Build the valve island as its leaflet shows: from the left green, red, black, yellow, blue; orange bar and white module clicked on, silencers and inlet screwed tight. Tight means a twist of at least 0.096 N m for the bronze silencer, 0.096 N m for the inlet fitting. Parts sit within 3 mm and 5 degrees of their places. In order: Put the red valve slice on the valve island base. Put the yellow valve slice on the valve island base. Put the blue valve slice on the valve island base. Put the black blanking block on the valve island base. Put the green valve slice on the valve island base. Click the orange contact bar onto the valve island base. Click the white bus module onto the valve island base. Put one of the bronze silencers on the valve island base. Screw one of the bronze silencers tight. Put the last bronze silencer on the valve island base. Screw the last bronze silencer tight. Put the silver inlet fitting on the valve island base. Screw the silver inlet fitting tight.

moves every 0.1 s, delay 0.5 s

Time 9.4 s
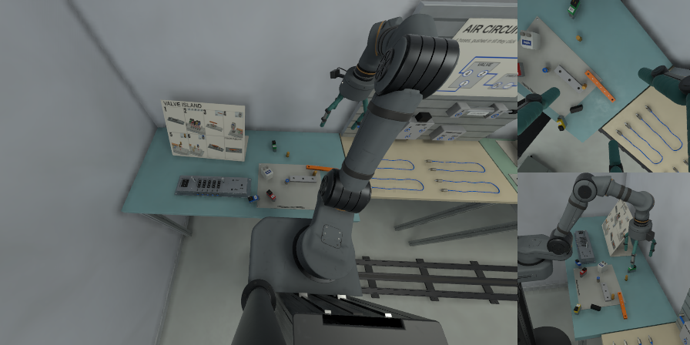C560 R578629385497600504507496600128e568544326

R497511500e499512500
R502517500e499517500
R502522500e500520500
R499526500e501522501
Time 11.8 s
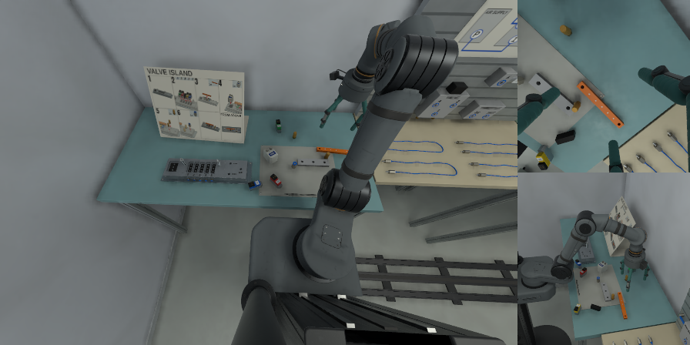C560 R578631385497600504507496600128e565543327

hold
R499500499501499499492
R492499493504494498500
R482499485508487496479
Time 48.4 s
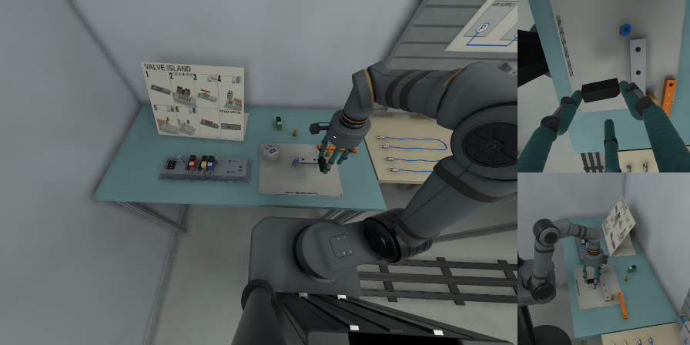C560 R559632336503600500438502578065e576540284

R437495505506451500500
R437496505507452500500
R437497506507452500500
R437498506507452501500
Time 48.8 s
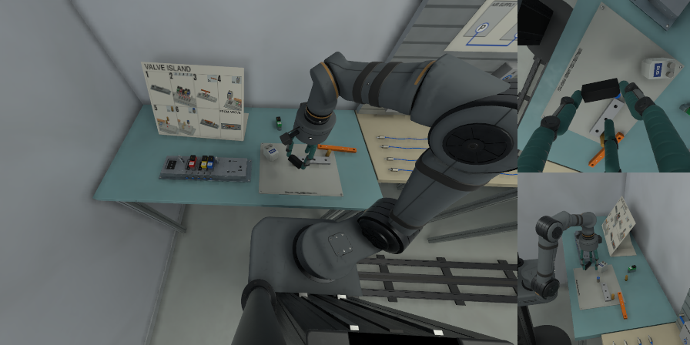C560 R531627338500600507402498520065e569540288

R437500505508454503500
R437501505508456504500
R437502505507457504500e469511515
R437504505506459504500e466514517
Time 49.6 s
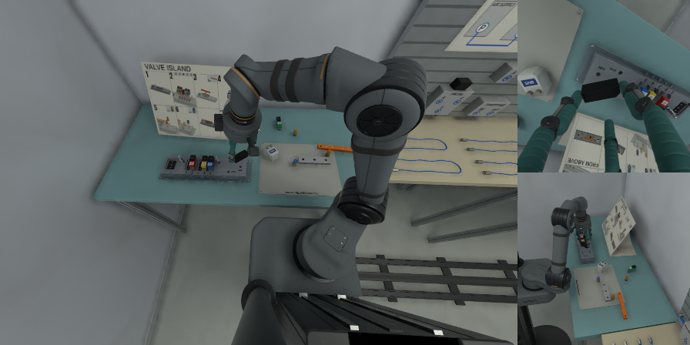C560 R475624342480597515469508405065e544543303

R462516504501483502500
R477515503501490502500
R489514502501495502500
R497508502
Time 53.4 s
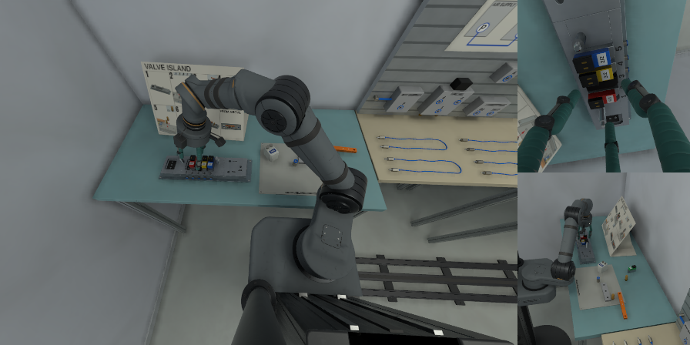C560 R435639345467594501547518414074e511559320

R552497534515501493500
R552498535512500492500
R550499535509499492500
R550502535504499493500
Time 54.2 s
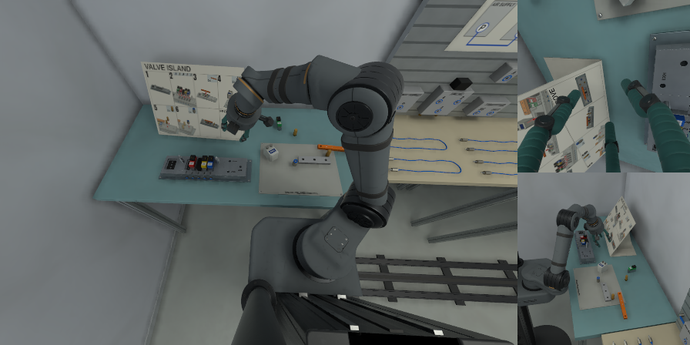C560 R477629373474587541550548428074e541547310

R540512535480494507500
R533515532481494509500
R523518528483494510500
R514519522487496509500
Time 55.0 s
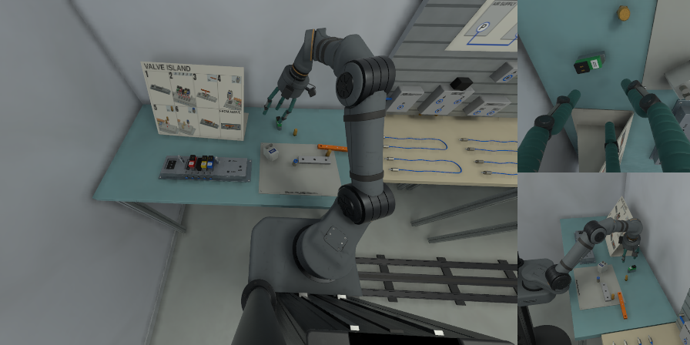C560 R516636403465594505558526423074e555558339

hold
hold
R500510500
R501519501
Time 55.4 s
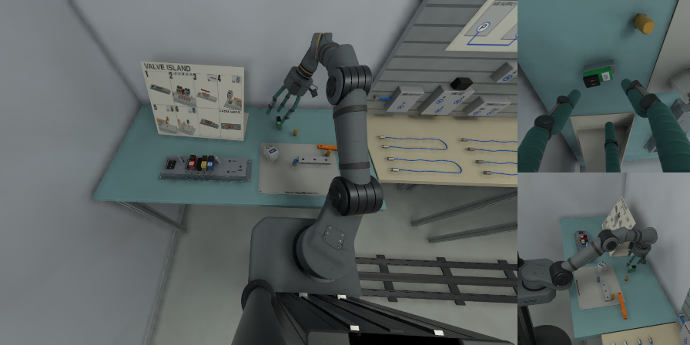C560 R518642409458590493559521422074e557571355

R501520501
R500516500500501500500
R500509499
hold
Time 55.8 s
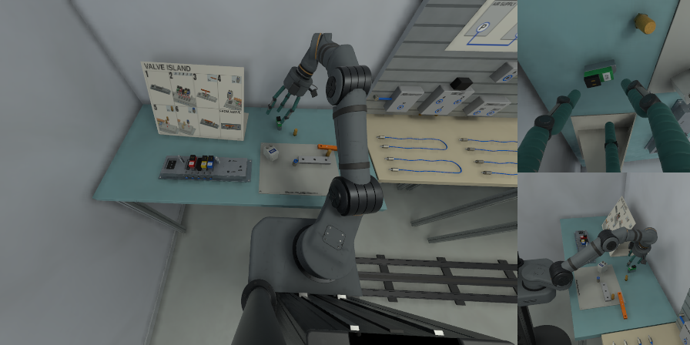C560 R518643409458590494559522422074e557572355

hold
R500500500500500500474
R500500500
hold
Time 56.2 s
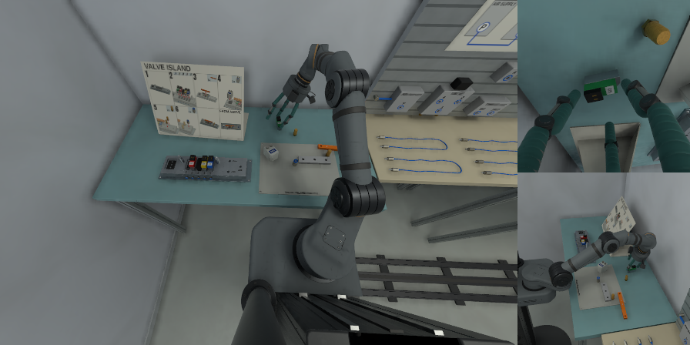C560 R518651409458591493558521421074e557574356

hold
hold
hold
hold
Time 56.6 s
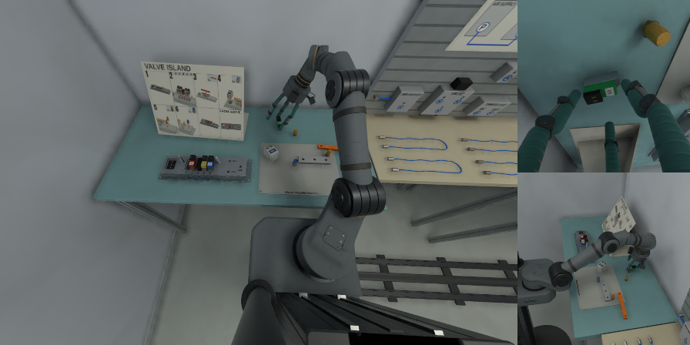C560 R518651409458590494558521421070e557574356

hold
hold
hold
R500487496503500498500
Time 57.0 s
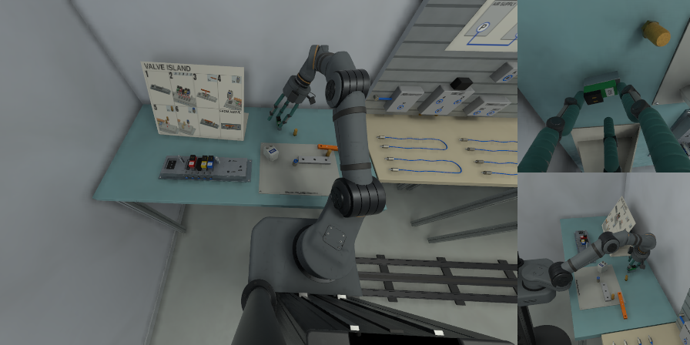C560 R519651409458590494558521421057e557574356

R498474490506501496500
R491466480512504493500
R482465473517505490500
R471467467519505490500
R461472466519506491500
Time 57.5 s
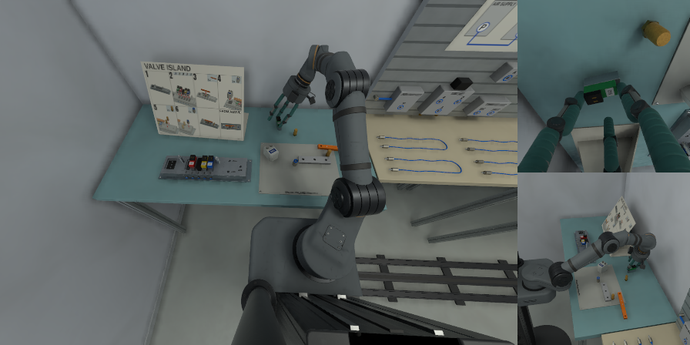C560 R518651409458590494558521421056e557574356

R455478466517506494500
R450481466514505498500
R448485466508504501500e482495475
R447489467503503503500e480502486
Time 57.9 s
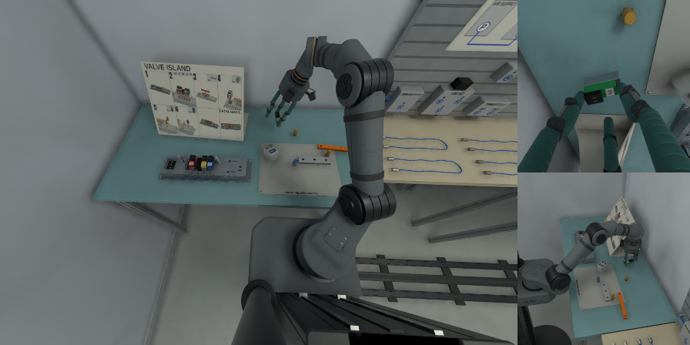C560 R514638401467594513556530423056e555557337

R446492468499502505500
R445494467495501508500
R444496468492500510500
R444498468489499510500
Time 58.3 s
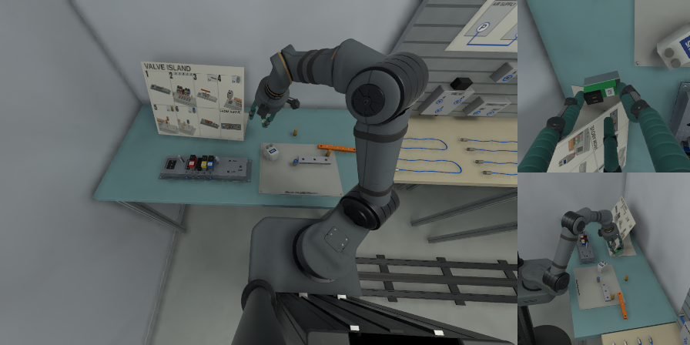C560 R496627386478589540553546428056e550546313

R443501469486499509500
R442503469484498508500
R442506471483498507500
R444507474484499506500
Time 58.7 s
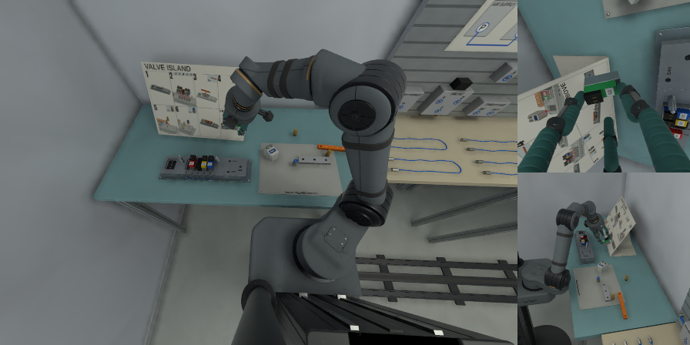C560 R472623371473587541547549426056e540547309

R450510479487499504500
R459513485490499503500
R472514493494499503500
R485514499497500502500
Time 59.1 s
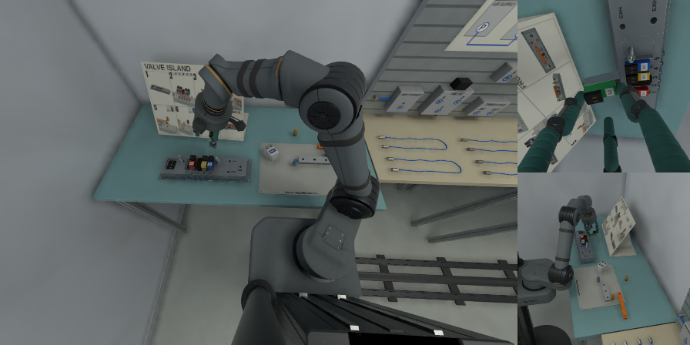C560 R447623356461590522542538418056e527550313

R495509502499500501500
hold
hold
hold
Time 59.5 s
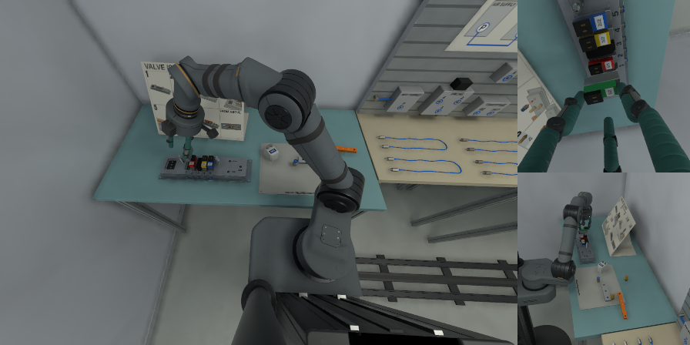C560 R425628346457590502542522412056e510557319

hold
R500507500e499507501
R500513500
R500516500
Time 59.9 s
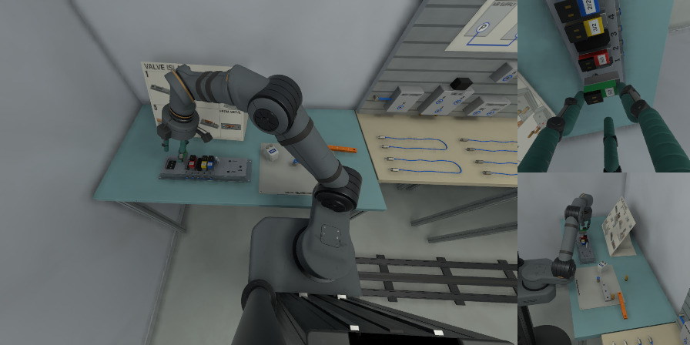C560 R420632346455589500542521412056e507560321

R500516500
R500516500
R501514500
R501509500
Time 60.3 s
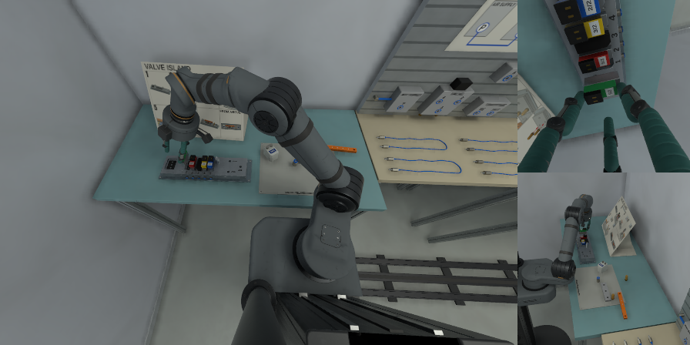C560 R420634346456590500542521412056e507561321

R500506500
R500505500
R500505500
hold
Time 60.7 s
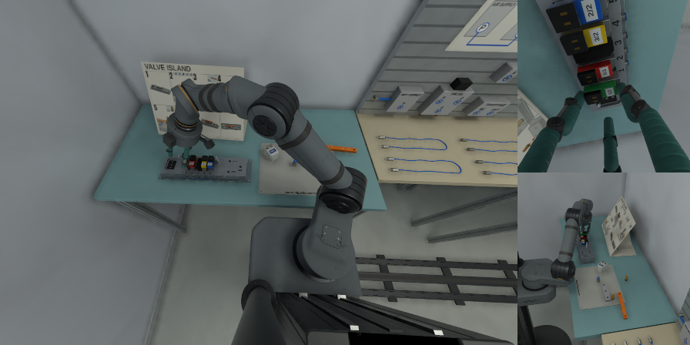C560 R420641346455589500542521412056e506564322

hold
hold
R500501500500500499510
R500501500500500499509
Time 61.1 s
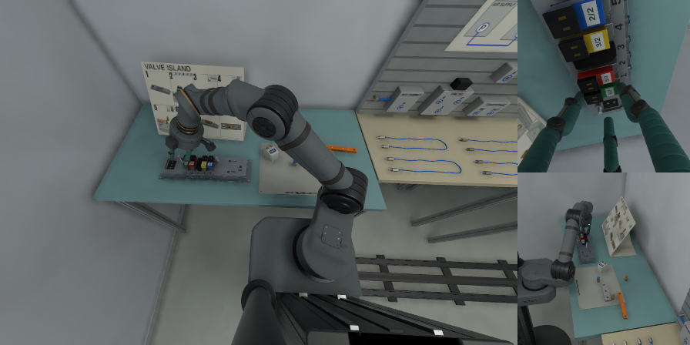C560 R420644346455589500542521412056e506565322

hold
hold
R500492500
R500479500
R507466501501500500500
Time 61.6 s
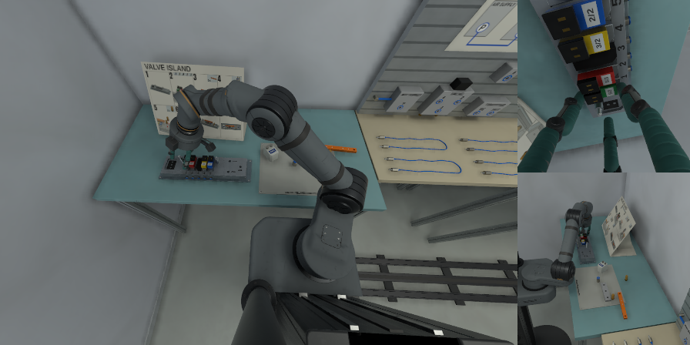C560 R420645346456590500542521412058e505565322

R520459504502502499500
R536462506504504498497
R551473509507505497500
R560483511508506495496
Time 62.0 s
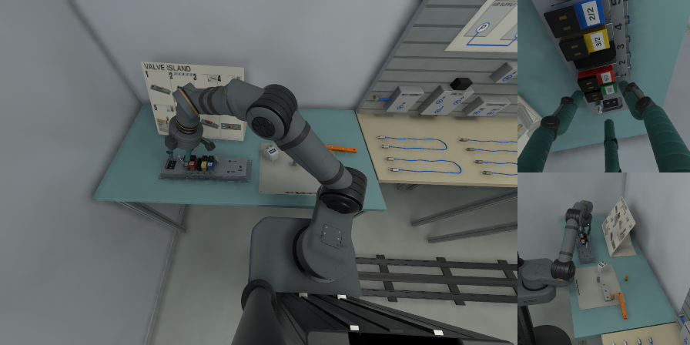C560 R420642346456590500542521412065e506565322

R563489511507507494500
R564493511507508492500
R565495511506508491500
R565497511504508491496
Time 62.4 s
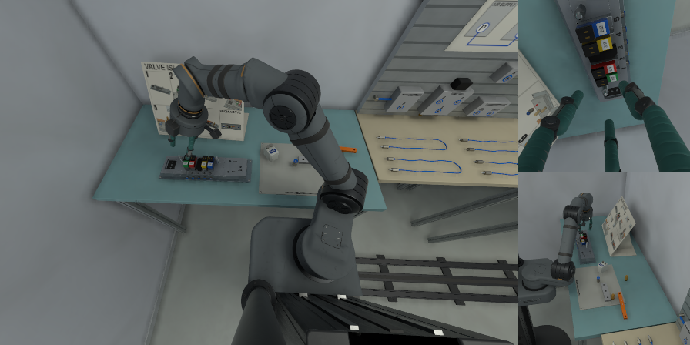C560 R432626348457590506539525411064e514556319

R565499511503509490500
R565500511502509491500
R565502510500509492500
R565503510499508492497
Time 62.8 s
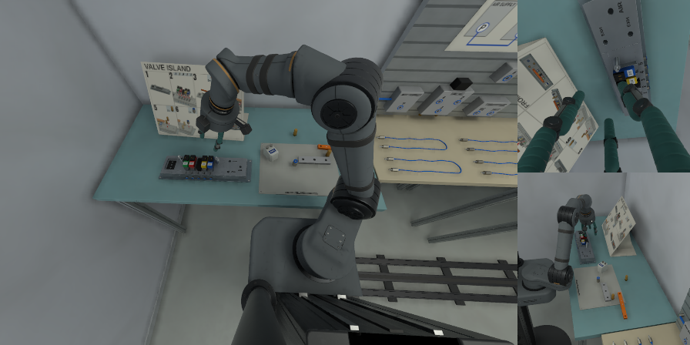C560 R459621353466592522532533411061e534547310

R566505511499508493500
R565507510498509495500
R564507509497509496500
R564508509496508497497
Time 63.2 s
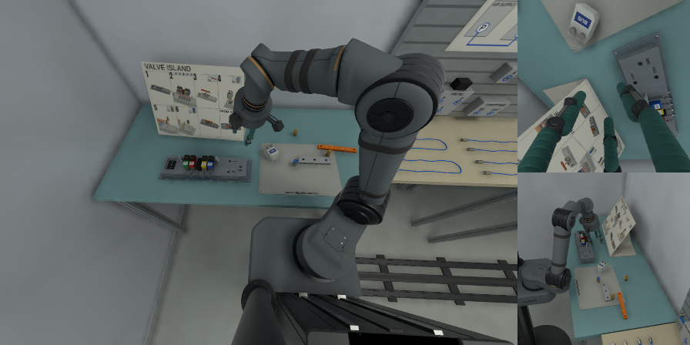C560 R488620358480594529524533409057e549542304

R564510510496507497500
R562512510496507498500
R562515509495507498500e515507506
R561517508494507498500
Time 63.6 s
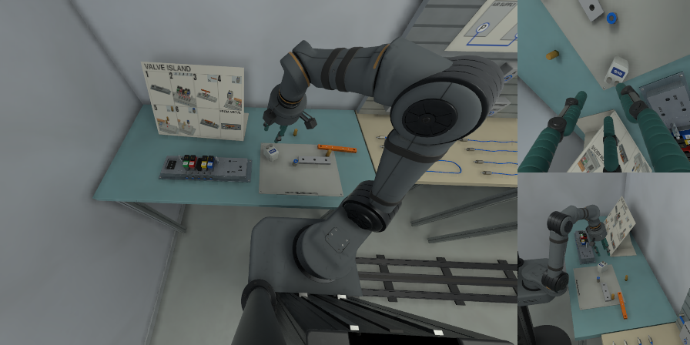C560 R516622363491595529514530406054e560540299

R560519507493507499500
R558522509492506499500
R555526509491505499500
R549528507492504499500
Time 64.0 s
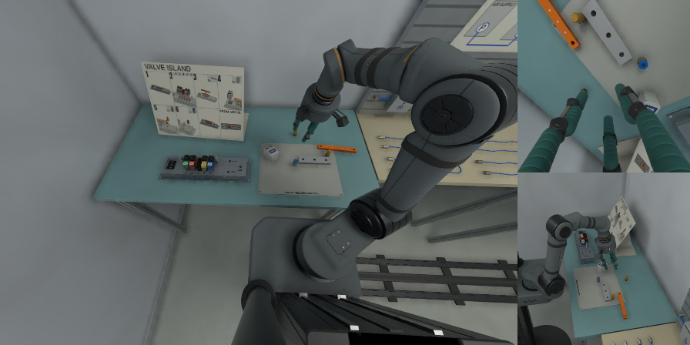C560 R544627368497597523505524403051e568540298

R539528505493503499500
R527525503494503499500
R516520503497502499500
R508512502499501499500
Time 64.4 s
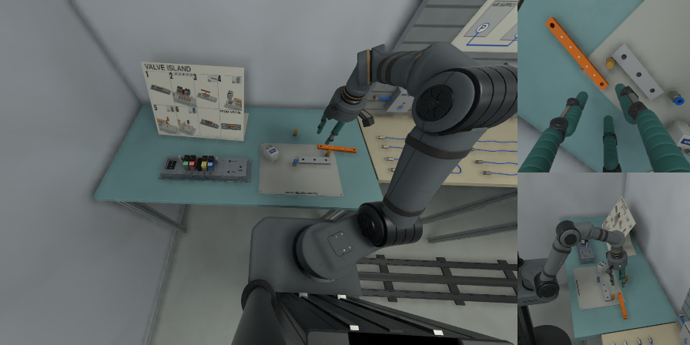C560 R571637372499599511496511401051e575544306

R503504500
hold
R500500500
R500500500500500500500
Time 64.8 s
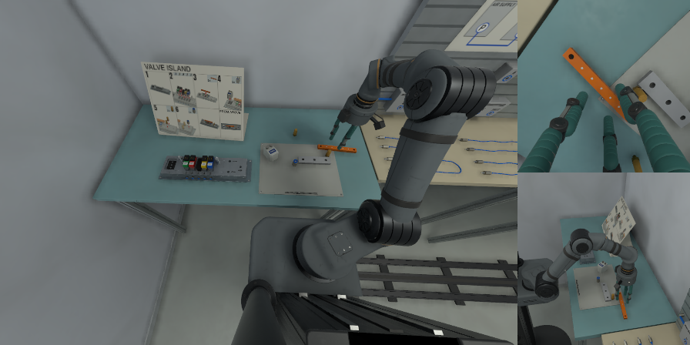C560 R586648374500600500491500400051e582551318

hold
R500504500
R501512500
R502517500
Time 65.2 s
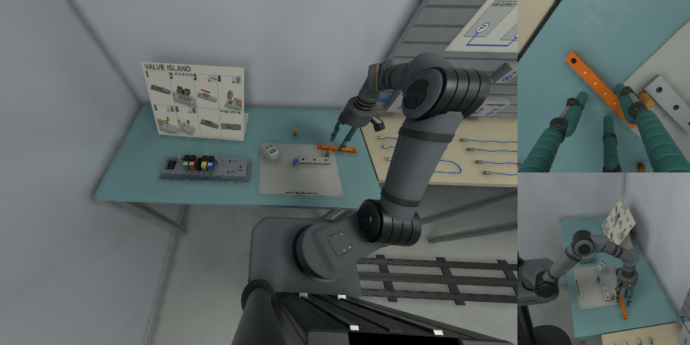C560 R587650374500600500491500400051e583553320

R501516500
R500510500
hold
hold
R500500500
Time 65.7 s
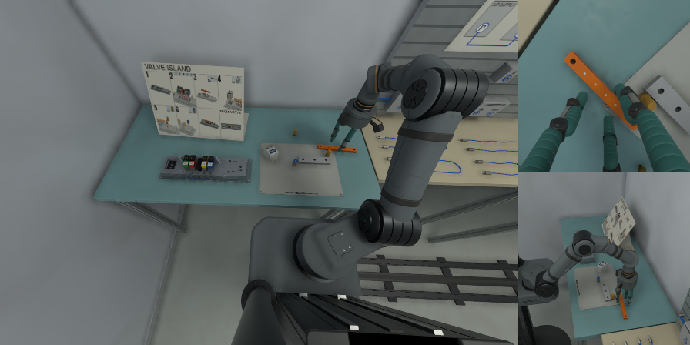C560 R588653374500600500491500400051e583554321

R500500500500500500471
hold
hold
hold
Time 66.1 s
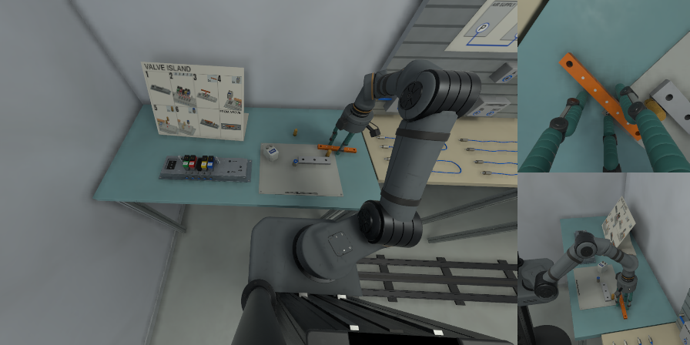C560 R588658374500600500491500400051e584555323

hold
hold
hold
hold
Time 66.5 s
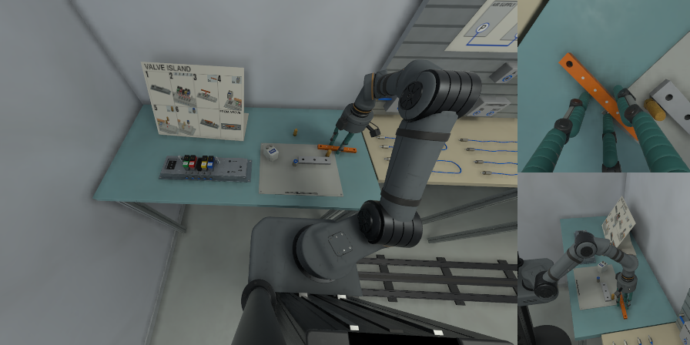C560 R588657374500600500491500400040e584555323

hold
hold
R498488500501500500500
R493474500503499499500
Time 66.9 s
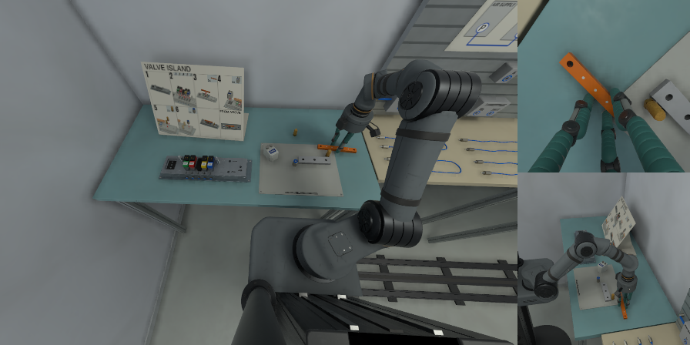C560 R588657374500600500491500400031e583555323

R480464497506499498500
R467461496508500497500
R456465494509500497500
R448471494509499498500
R444477493508499500500
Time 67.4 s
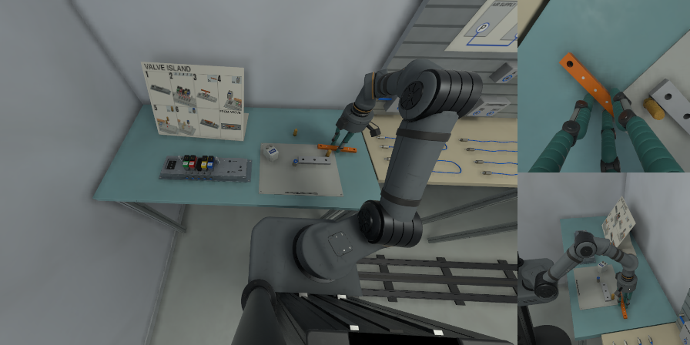C560 R588656374500600501491501400030e583554321

R443482492507499502500e487495480
R441486492506499504500
R441487492505499505500
R439490493504498505500
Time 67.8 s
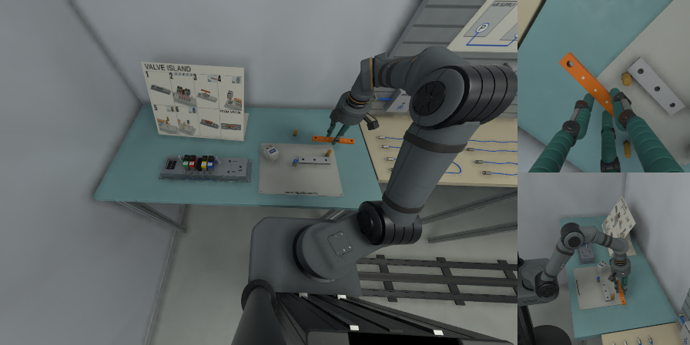C560 R574639372504599513492513401030e576545308

R439492492502498505500
R439494491501498506500
R439495491501498506500
R439497491500498506500
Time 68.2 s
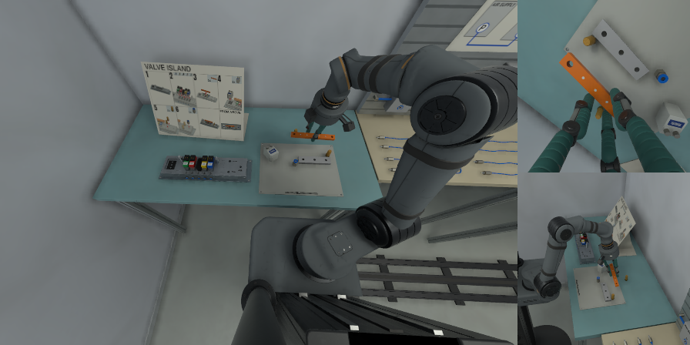C560 R549631369503597525493525404030e569542299

R439498491499498505500
R439499491498498504500
R439500491497499504500
R440502491495499502500
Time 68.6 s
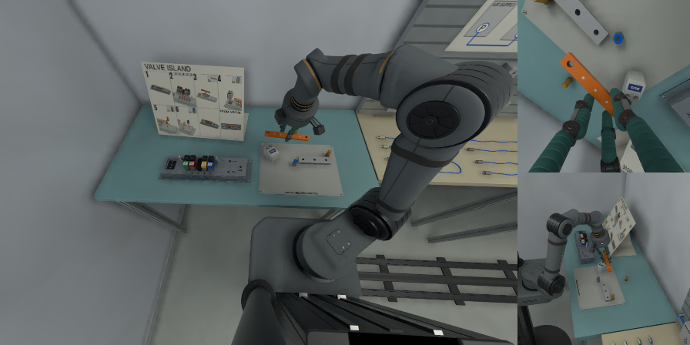C560 R522627365495595529493529405030e562541299

R439504491494498501500e455515520
R439506491493498499500e448519522
R441508490492499496500e441521522
R442510490491500494500
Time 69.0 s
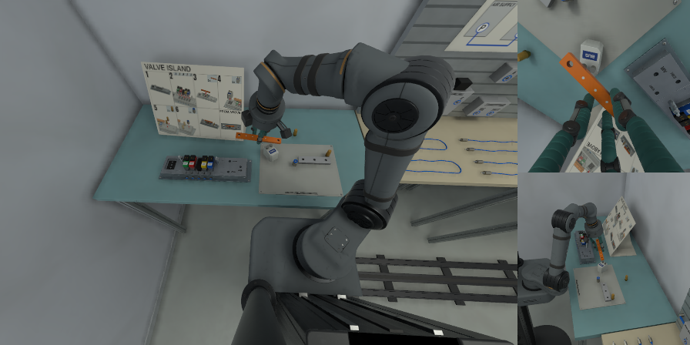C560 R495626360488595527493527404030e550543305

R445512491491500493500
R454513492492499493500
R463514493494499493500
R474512495497500495500
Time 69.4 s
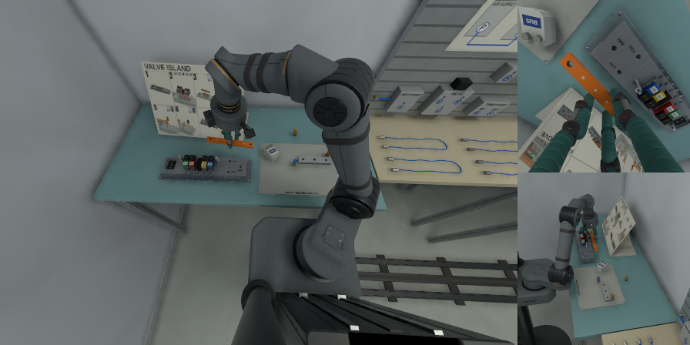C560 R468627355487598517495517402030e528549314

R484509497498500498500
R493505499
R499501501500500500500
hold
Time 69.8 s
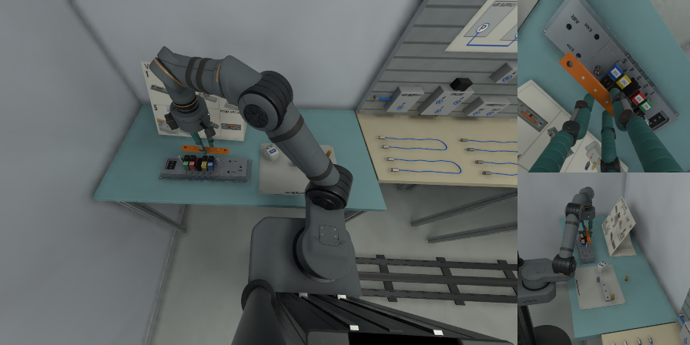C560 R445632351499600503497503400030e499560323

hold
hold
hold
R500503500
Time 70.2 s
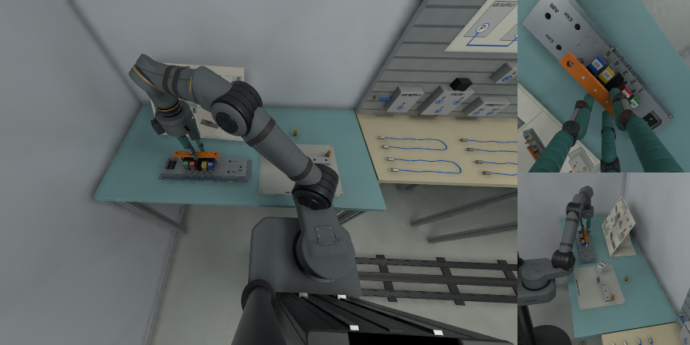C560 R436637349504600499497499400030e487565325

R500506500501500501500
R500507499
R501507500
R500508500
R500507500
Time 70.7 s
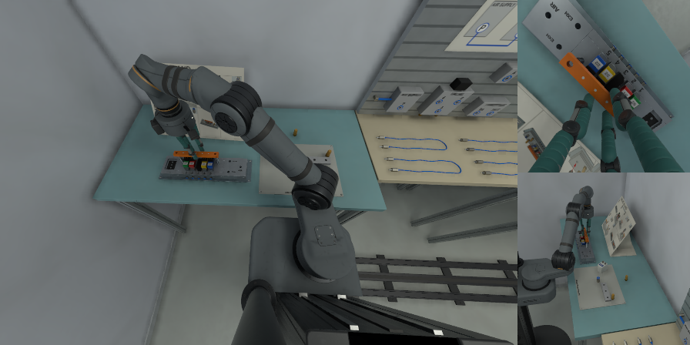C560 R436637349504600499497499400030e487565325

R500504500
hold
hold
R500504500
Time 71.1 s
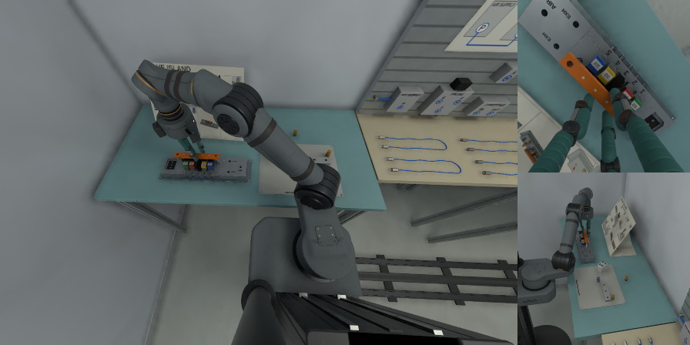C560 R436640349503600500497500400030e487566325

R500506500
R500509500
R500511500
R500512501
hold
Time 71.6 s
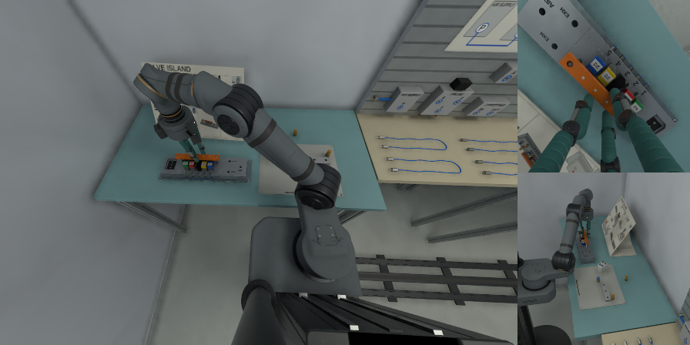C560 R436641349503600500497500400030e487567325

R500508500
R500505500
R500501500
R500497500
